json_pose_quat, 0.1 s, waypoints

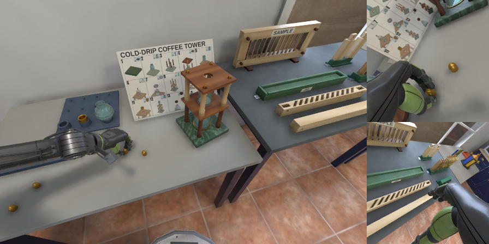R 521 -522 1091, -1 0 -100, 76 -64 0, 96, tips 15 -12 123, 21 106 124, 4 106 125, -13 107 122, -28 104 102. L 443 237 736, 6 -3 -100, -91 41 -7, 11, tips 15 -34 124, 24 -60 125, 7 -60 125, -9 -40 61, -21 -39 55. Base. Camera 100 1 1303, 66 2 -75, 2 -100 0
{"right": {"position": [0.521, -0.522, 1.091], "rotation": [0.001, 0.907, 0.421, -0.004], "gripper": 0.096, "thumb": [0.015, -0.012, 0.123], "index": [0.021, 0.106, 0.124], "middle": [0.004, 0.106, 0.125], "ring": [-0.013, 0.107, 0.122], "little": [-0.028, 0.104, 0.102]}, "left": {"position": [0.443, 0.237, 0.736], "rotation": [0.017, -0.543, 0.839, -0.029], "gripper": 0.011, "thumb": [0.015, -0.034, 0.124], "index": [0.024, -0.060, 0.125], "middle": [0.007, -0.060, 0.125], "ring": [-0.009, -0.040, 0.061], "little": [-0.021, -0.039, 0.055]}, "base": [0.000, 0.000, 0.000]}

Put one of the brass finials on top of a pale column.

{"right": {"position": [0.521, -0.523, 1.091]}, "left": {"position": [0.443, 0.237, 0.761], "rotation": [0.016, -0.545, 0.837, -0.030], "gripper": 0.000, "thumb": [0.016, -0.048, 0.119], "index": [0.022, -0.052, 0.123], "middle": [0.006, -0.053, 0.122], "ring": [-0.009, -0.041, 0.057], "little": [-0.021, -0.040, 0.052]}, "base": [0.001, 0.000, 0.000]}
